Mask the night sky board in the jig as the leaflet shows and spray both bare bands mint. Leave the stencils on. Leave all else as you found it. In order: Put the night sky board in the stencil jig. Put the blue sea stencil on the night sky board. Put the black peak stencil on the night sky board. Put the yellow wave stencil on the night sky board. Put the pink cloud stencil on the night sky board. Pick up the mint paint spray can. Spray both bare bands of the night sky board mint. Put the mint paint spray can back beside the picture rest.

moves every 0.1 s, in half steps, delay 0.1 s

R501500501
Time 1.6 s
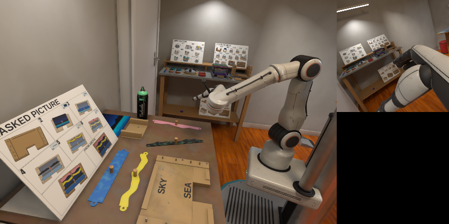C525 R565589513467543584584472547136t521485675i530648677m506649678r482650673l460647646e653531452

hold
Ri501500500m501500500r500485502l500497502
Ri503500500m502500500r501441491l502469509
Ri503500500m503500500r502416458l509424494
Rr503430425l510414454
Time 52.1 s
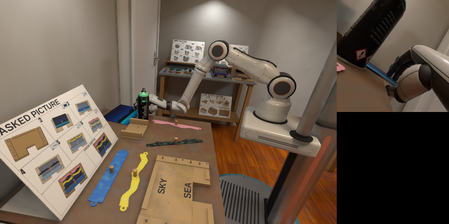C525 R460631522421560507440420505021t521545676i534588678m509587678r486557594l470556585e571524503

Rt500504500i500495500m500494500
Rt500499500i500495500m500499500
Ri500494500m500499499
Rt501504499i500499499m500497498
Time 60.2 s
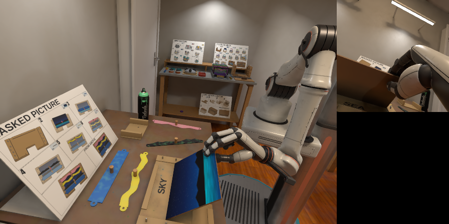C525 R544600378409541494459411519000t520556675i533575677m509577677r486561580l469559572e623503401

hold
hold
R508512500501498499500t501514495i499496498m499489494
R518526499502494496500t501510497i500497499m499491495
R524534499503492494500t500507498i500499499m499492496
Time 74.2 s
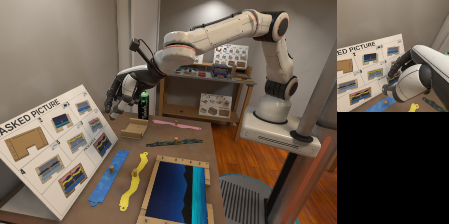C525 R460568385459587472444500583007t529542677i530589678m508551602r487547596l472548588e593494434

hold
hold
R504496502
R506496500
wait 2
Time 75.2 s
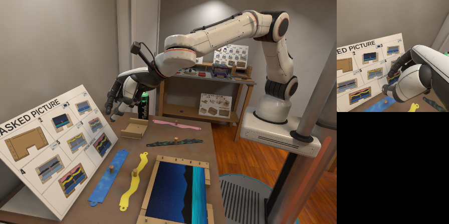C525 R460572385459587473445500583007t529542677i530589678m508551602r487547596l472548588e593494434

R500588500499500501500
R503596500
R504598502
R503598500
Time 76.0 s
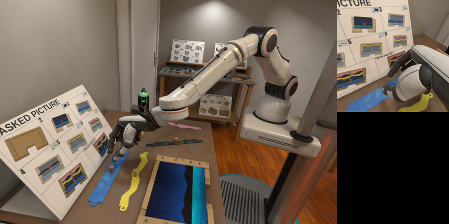C525 R459612385458587472445500583007t529542677i530589678m508551602r487547596l472548588e584507428

R499544499
R499522499
hold
hold
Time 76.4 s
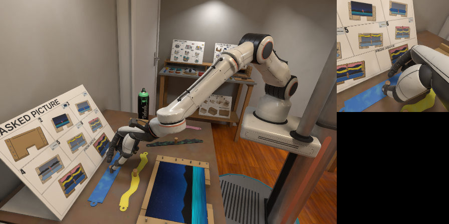C525 R458620384458586472445500583007t529542677i530589678m508551602r487547596l472548588e581513426

hold
R501510501
R501522501
R501528501
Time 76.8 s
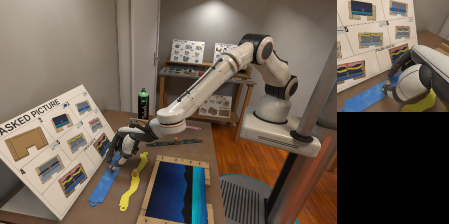C525 R458622384458587472445500583007t529542677i530589678m508551602r487547596l472548588e581513426

R501522501
R501512501
hold
hold
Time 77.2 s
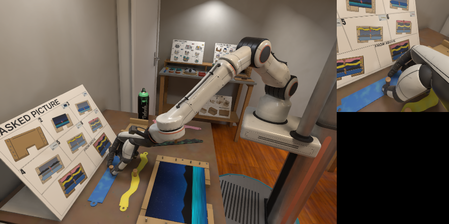C525 R458626384458587472445500583007t529542677i530589678m508551602r487547596l472548588e580516425

hold
Rt499508501i500490497
hold
Rt500509500i500490497
Rt500506499i500492497
Rt501510498i500491497
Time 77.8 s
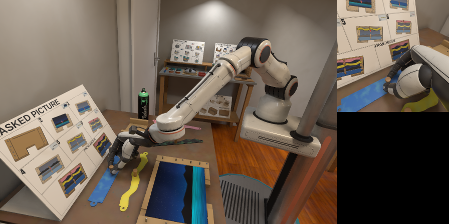C525 R458626384458586472445500583000t528548678i530581676m508551602r487547596l472548588e580516425

Rt501514496i500491496
Rt502515496i500491496
R501498501500502500500t503515496i499491496
Rt503516495
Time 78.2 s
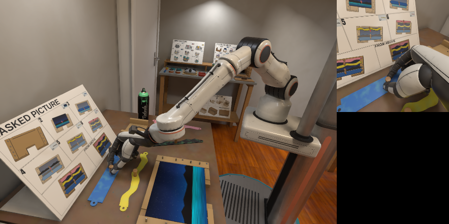C525 R458626384458586472445500583000t529551678i531580675m508551602r487547596l472548588e580516425

R503498500500500500500t503516495i498491496
hold
hold
R501470501
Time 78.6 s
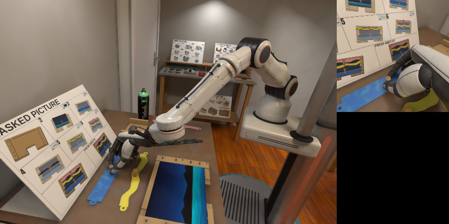C525 R458626384458587472445500584000t529552677i530582675m508551602r487547596l472548588e580516425

R506444500
R524432496
R548444490
R577462479
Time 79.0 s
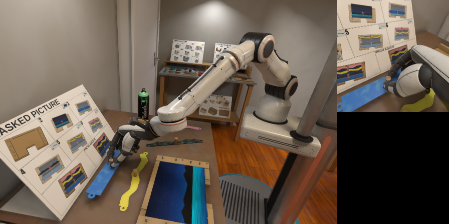C525 R460617384458586472445500584000t529552677i530582675m508551602r487547596l472548588e583510426

R597482474
R605490472
R607492473
R607492473
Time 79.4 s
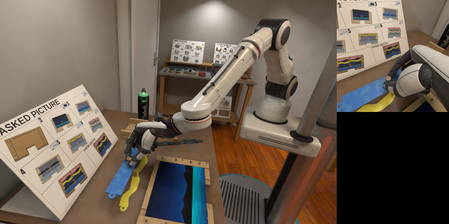C525 R479611379457586472445500584000t529552677i530582675m508551602r487547596l472548588e594499426

R605492472
R605492472
R607494473
R607494473
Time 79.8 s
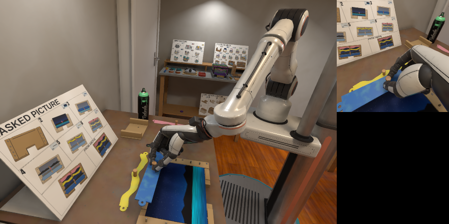C525 R501610373457586472445499584000t529552677i530582675m508551602r487547596l472548588e605491424

R604494473
R604492473500502497500
R603494472
R591508474
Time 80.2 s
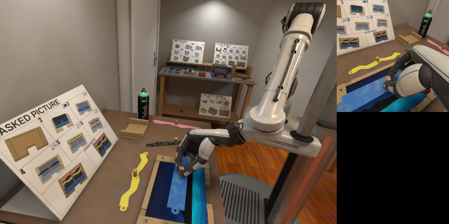C525 R524608367457586473446499584000t529552677i530582675m508551602r487547596l472548588e616486423

R574524482
R543536490
R514542498
R501528501
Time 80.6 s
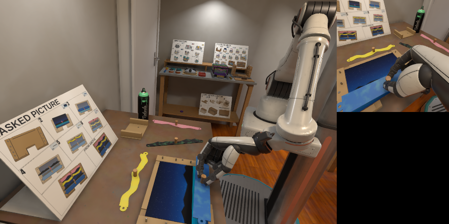C525 R540612362457586473446499584000t529552677i530582675m508551602r487547596l472548588e622486420

hold
hold
hold
R499500501499500499500
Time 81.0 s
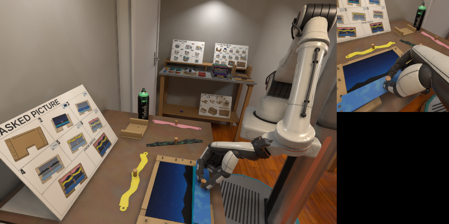C525 R540616362457586473446500584000t529552677i530582675m508551602r487547596l472548588e621488418

hold
R497500503499498499500
R494504503499494496500
R491510503499494496500
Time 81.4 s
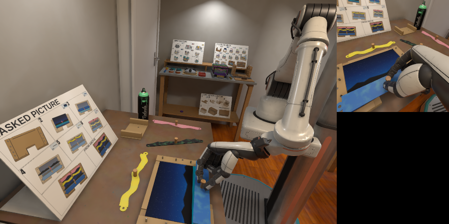C525 R540616362458587472445501584000t529552677i530582675m508551602r487547596l472548588e621487419

R496512501500496497500
R499514501
R500514503
R500512503
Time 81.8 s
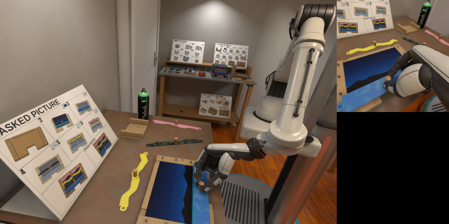C525 R539619362461588471443502582000t529553677i530582675m508551602r487547596l472548588e619488419

R501506501
hold
hold
Rt503492500i499504500
Rt506494499
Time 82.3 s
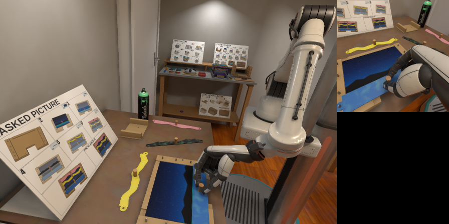C525 R539620362461587471443502582000t530553677i530582675m508551602r487547596l472548588e619489418

Rt508496498i498505500
Rt502491499i499504499
Rt496494500i501507501
Rt493495501i501502501
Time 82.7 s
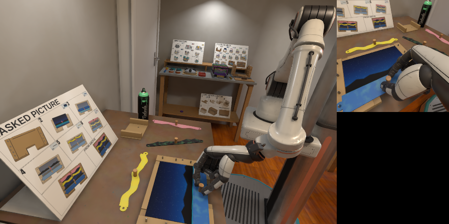C525 R539621362461587471443502582002t536546676i528587675m508551602r487547596l472548588e619489418

Rt495500501i501497500
Rt497501501i500496500
Ri500497500
hold
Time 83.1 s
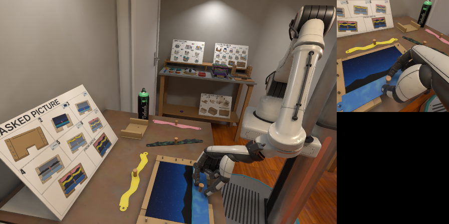C525 R539621362461587471443502582006t530542677i530588675m508551602r487547596l472548588e619489418

Rt498501500i500500501
Rt497501500
Rt498500499i500501501
Rt500500499i500502501
R500486503t502499499i500502501
R500462506500502500500t502499500
R495454524500512500500t500499501i500501501
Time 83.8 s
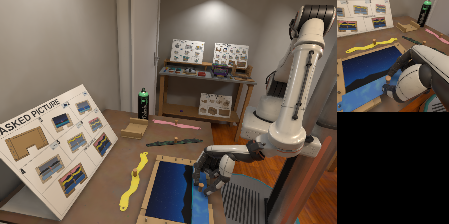C525 R539620362461587471443502582006t529542676i530589677m508551602r487547596l472548588e619488418

R489464558501530501500t499500501
R482478580501542501500
R481486587500548500500
R481490590500550500500
